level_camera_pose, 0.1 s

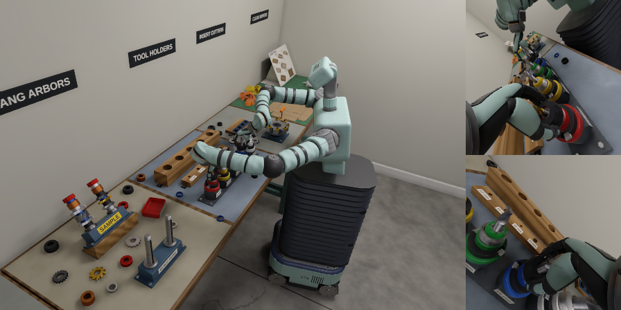R 95 872 1435, 0 100 0, -87 0 49, 44, tips 14 11 105, 20 67 105, 6 67 105. L -44 873 1169, 0 100 0, -31 0 -95, 44, tips 13 -11 104, 21 -67 105, 6 -67 106. Base. Camera 1002, 3 55 84, 100 -6 0
R524718609500600500413500549044t500500500i500500500m500500500 L489718542500600500469500405044t500500500i500500500m500500500 B500500500

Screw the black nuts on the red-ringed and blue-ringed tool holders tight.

R524718609501600500405500530045i500501500m500501500 L489718542500600500489500401045i500499500m500499500
